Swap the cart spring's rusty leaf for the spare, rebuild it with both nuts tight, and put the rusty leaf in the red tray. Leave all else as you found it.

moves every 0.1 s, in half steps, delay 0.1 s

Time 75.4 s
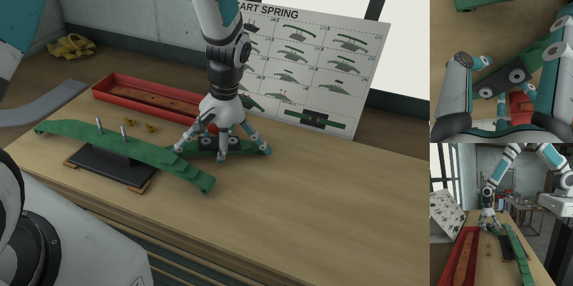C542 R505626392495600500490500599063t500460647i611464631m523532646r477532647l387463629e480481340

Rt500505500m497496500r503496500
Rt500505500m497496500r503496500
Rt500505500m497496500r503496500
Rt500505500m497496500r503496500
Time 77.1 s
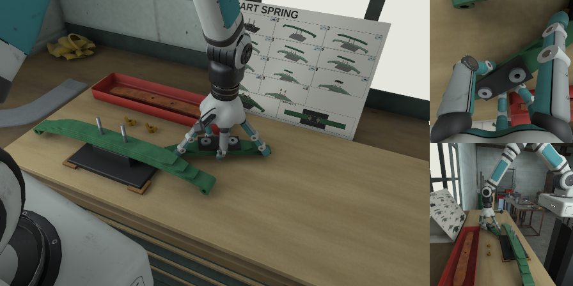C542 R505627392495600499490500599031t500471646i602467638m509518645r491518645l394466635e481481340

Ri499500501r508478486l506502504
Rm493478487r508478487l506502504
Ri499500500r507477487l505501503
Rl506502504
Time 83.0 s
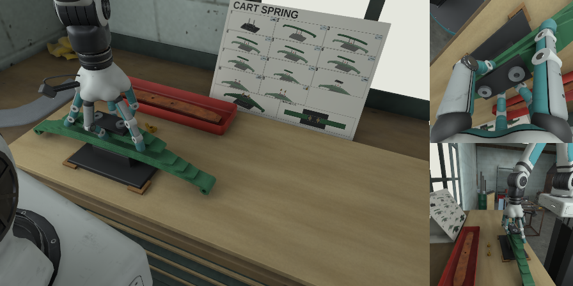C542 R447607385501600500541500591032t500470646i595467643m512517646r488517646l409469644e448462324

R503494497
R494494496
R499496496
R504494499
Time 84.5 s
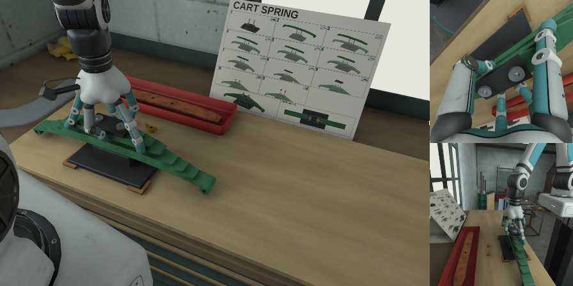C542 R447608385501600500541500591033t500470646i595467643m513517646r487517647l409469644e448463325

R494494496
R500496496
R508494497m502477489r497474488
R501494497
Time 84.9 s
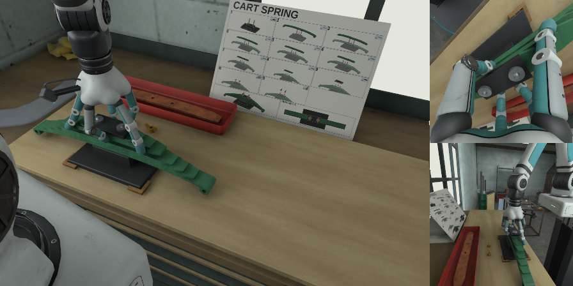C542 R447609385501600500542500591033t500470646i595467643m514517646r487517647l409469644e448463326

R494492496
R499492496
R508494497
R503494497
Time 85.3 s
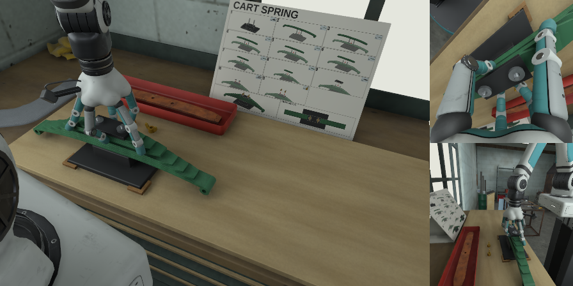C542 R447610385501600500541500591033t500470646i595467643m514517646r486517647l409469644e448464327

R497494497
R497496497
R500498496
Rm501477489r498474487
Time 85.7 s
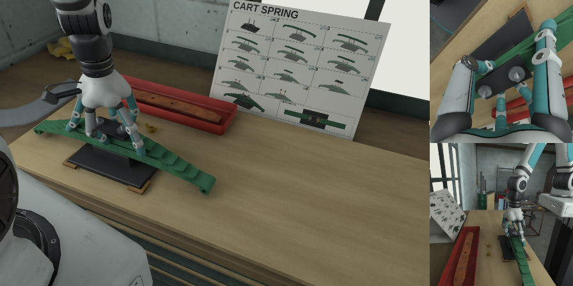C542 R447611385501600500542500591033t500470646i595467643m514517646r486517647l409469644e448464327

R501494497
R501492497
hold
R500498496t500523488i502501499m497484492r502481491l501502501
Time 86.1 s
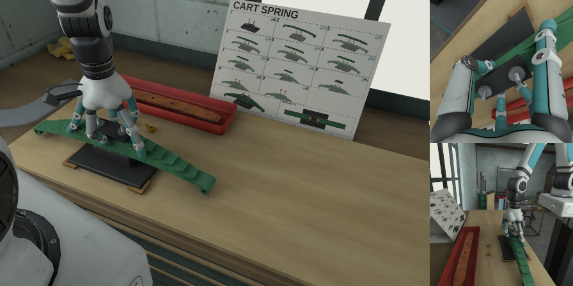C542 R447612385501600500542500591033t500470646i595467643m514517646r486517647l409469644e448464328

Rt500508497i501500499m500494498r501494498l500501500
Rt500499500i501500500m501500500r499500500l501500500
Rm501500500r499500500l501500500
R500498496t500499500i501500499m502500500r498500500
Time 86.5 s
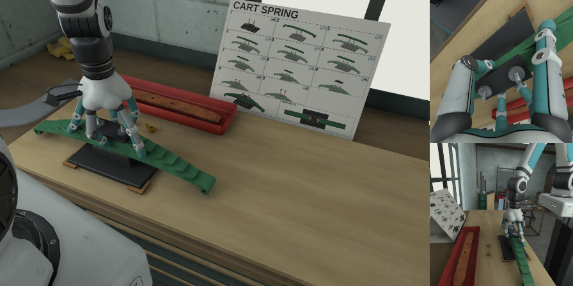C542 R447612385501600500542500591036t500468646i595467643m513519647r487519647l410469644e448464328

Ri499501501
Rt500497499i503500498m503503499r497502499l496499498
R500498494t500493500i508498495m507508499r493507499l489498495
Rt500490500i512497491m511513499r489513498l485497492
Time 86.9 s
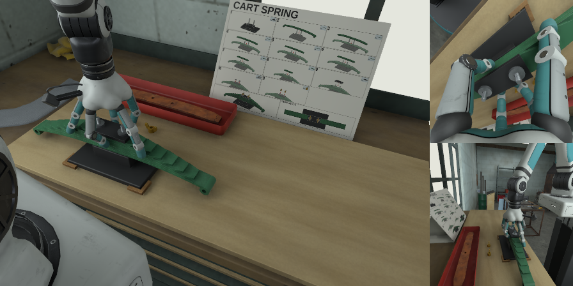C542 R447612385501600499542500591044t500465646i598467641m516522646r484522647l406468642e448464328

Rt500493500i513497490m507510500r491512499l488497492
Rt500497500i508499493r496506500l489497491
R499498496t500501500i507499494m500501501r500501501l492498493
R499496496l493498495
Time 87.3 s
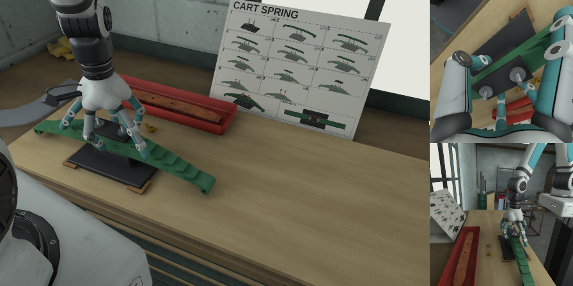C542 R447612385501600499542500591064t500458646i609464632m523532646r476532646l391464632e448464328

R500484496t500503500
R501470497
R501454497
R502444499
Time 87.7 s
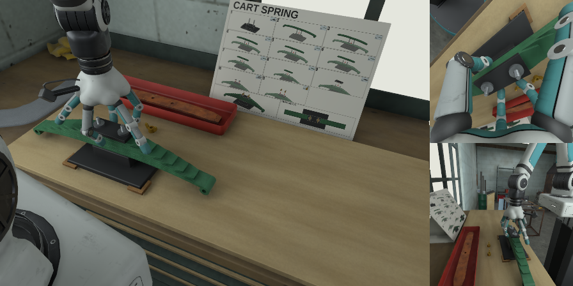C542 R447606384501600500542500591061t500461646i612464630m523531647r477531647l387463629e448462323

R507444508
R515452524501504502500
R527472545501508502500
R536492563500510500500
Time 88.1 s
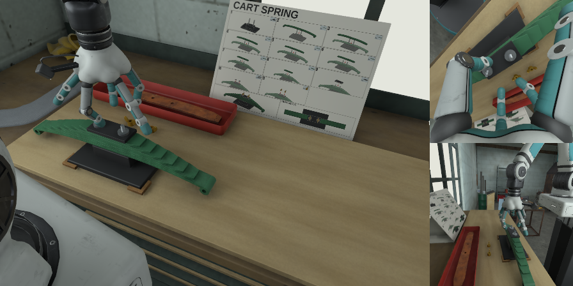C542 R450597390500600500544500590061t500461646i612464630m523531647r477531647l387463629e449460320

R542518574500510500500
R544540578500510500500
R539562565500510500500
R529576551502508499500
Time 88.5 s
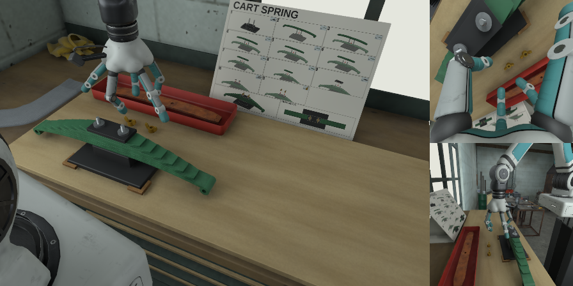C542 R458605406500600499551501586061t500461646i612464630m523531647r477531647l388463629e453469335

R518574532502506499500
R510562515
R504548505
R502536499
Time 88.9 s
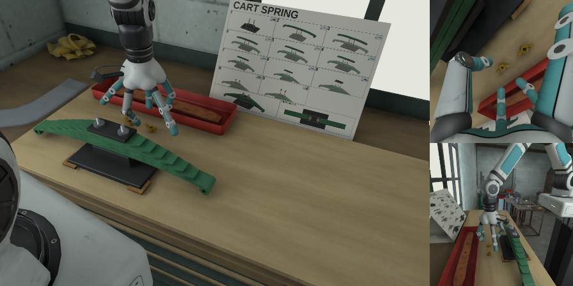C542 R461619411500600499553501585061t500461646i612464630m523531647r477531647l388463629e455479345

R501518497
R501504497
hold
hold
R499514498t500502501m497497500r502497500
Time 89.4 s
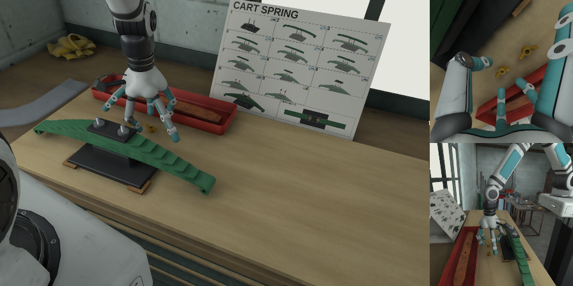C542 R461621411500600500553500585061t500461646i612464630m523531647r477531647l388463629e455480346

R500528500503498501500t500504501m496496500r503496500
R502530499t500505500m497496500r503496500
R502522499t500506500m497495500r503496500
R501512497t500506500m497495500r503496500
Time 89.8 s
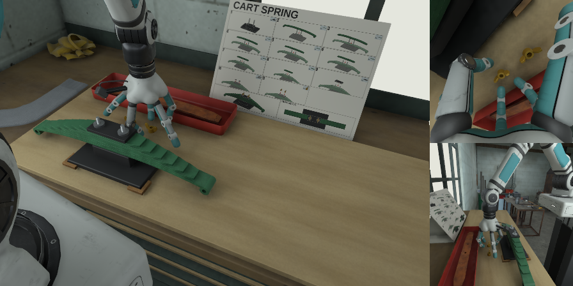C542 R461627411499600500552500585052t500465647i612464630m520527647r480527647l388463629e456483349

Rt500505500m497495500r503496500
Rt500506500m496495500r503496500
Rt500506500m496495500r503496500
Rt500506500m496495500r503496500
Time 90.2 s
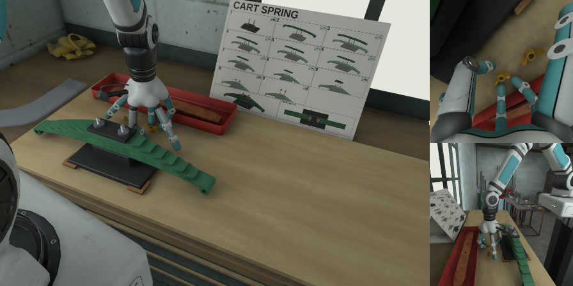C542 R461628411499600501552500585039t500473647i612464630m516522647r483523647l388463629e456484349

Rt500506500m496495500r503496500
Rt500506500m496495500r504496500
Rt500506500m496495500r504496500
Rt500506500m496495500r504496500
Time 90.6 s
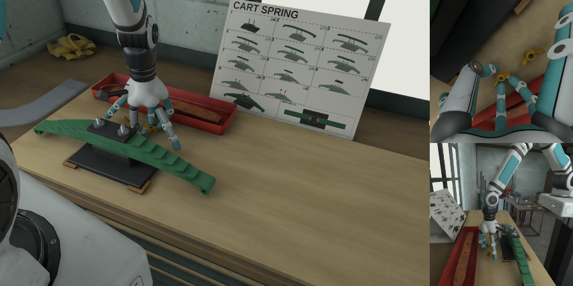C542 R461628411499600501552500585026t500480647i612464630m512517647r487518647l388463629e456484349

Rt500506499m496494499r503495499
Rt500506500m496494499r503495500
Rt500506500m496494499r503495500
Rt500500499m499499499r502498500
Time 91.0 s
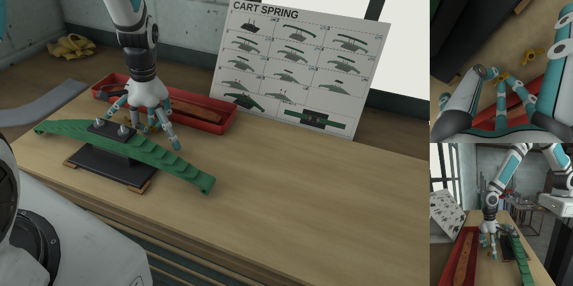C542 R461628411499600501552500585014t500486647i612464630m509512648r490514647l388463629e456484349

Rt500505496i499500501m497495496r503496497l501501501
Rt500510493i495502505m494492494r505493494l505502504
R499496496t500514492i494502505m492490493r506491493l506502505
R499476498i494502505l506502505
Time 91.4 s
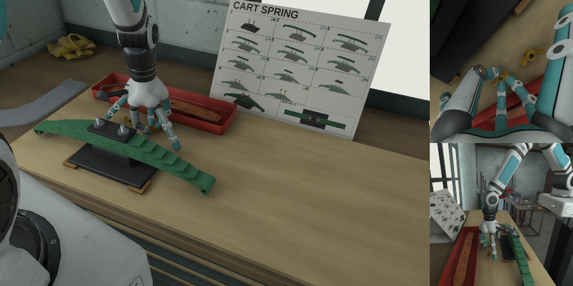C542 R461628411499600500552500585012t500487646i610464632m508511646r491513646l391465632e456484349

R501454497i494502505m494491494l506502505
R501440497i494502505l506502505
R500434496500498500500i494502504l506502504
R495432491500490500500i495501503l506502504
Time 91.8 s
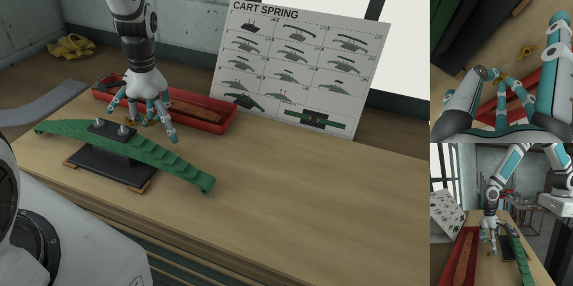C542 R461618411499600501552500585011t500487646i603467638m507511646r491513646l397467638e455477343

R491428486500480500500i497501502l507502504
R481422477499466498500i495502503l507502504
R473416467499452498500i494502503r505491494l507502504
R466422459500440500500i496501502l506502503
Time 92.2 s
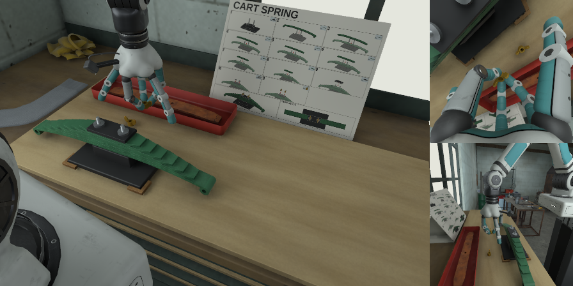C542 R458603408500600501535499594011t500487646i597469641m507511646r491513646l405469642e452467332

R463434456500432500500i496501502
R459456451498424501500i496501502r505491495l503501501
R456476450498420501500
R453490447500416500500
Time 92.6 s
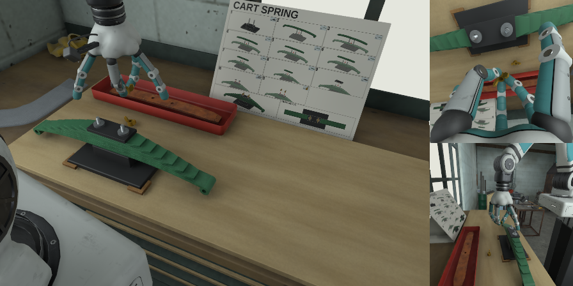C542 R450591398500600501483499599011t500487646i592470644m507511646r491513646l411471645e449460320

R453496449500418500500
R462498454500430500500
R472504465500446500500
R483518478500468500500
